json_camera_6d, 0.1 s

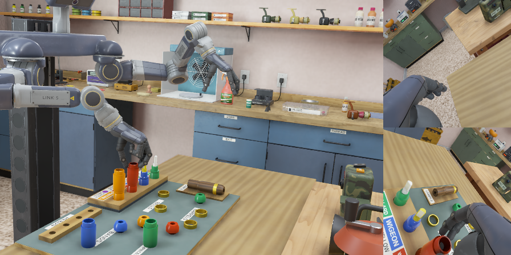R -175 109 1257, -1 97 25, 98 -3 19, 27, tips 14 24 124, 25 66 126, 7 66 124, -10 43 56, -22 42 51. L 105 -140 1558, -6 97 22, -95 -13 30, 96, tips 15 12 123, 21 -106 124, 4 -106 125, -13 -107 122, -28 -104 102. Base. Camera 511, 6 -97 -22
{"right": {"position": [-0.175, 0.109, 1.257], "rotation": [-0.194, -0.245, 0.950, 0.981, -0.035, 0.191], "gripper": 0.027, "thumb": [0.014, 0.024, 0.124], "index": [0.025, 0.066, 0.126], "middle": [0.007, 0.066, 0.124], "ring": [-0.010, 0.043, 0.056], "little": [-0.022, 0.042, 0.051]}, "left": {"position": [0.105, -0.140, 1.558], "rotation": [-0.321, 0.186, -0.929, -0.945, -0.128, 0.301], "gripper": 0.096, "thumb": [0.015, 0.012, 0.123], "index": [0.021, -0.106, 0.124], "middle": [0.004, -0.106, 0.125], "ring": [-0.013, -0.107, 0.122], "little": [-0.028, -0.104, 0.102]}, "base": [0.000, 0.000, 0.000]}

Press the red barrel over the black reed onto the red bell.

{"right": {"position": [-0.175, 0.109, 1.257], "rotation": [-0.194, -0.245, 0.950, 0.981, -0.036, 0.191], "gripper": 0.040, "thumb": [0.014, 0.018, 0.124], "index": [0.024, 0.074, 0.126], "middle": [0.007, 0.072, 0.125], "ring": [-0.010, 0.040, 0.060], "little": [-0.022, 0.041, 0.054]}, "left": {"position": [0.105, -0.140, 1.558], "rotation": [-0.321, 0.187, -0.929, -0.945, -0.127, 0.301], "gripper": 0.096, "thumb": [0.015, 0.012, 0.123], "index": [0.021, -0.106, 0.124], "middle": [0.004, -0.106, 0.125], "ring": [-0.013, -0.107, 0.122], "little": [-0.028, -0.104, 0.102]}, "base": [0.000, 0.000, 0.000]}
